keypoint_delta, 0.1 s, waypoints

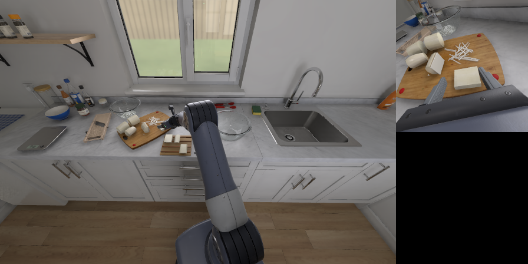R -230 582 725, -66 56 51, 61 0 79, 77. Base. Camera 1560, 0 67 74, 100 0 0

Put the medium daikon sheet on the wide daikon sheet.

R540504485497499433445499461 B500499500
